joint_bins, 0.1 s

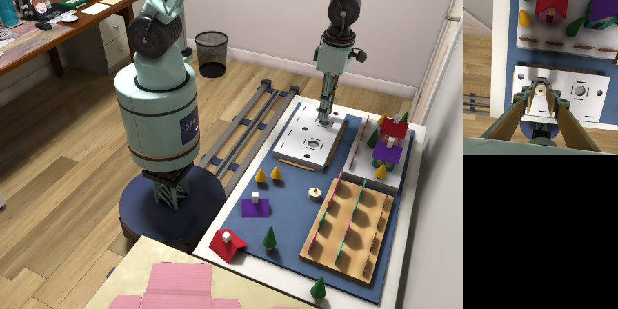R joints -9 28 127 -1 25 10, 607 87 885, 0 -1 -100, 0 -100 1, 31. Torso joints 51. Camera 808 -1013 1629, -33 68 -66, 90 44 0

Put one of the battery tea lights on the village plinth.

128 128 128 128 128 128 40 128
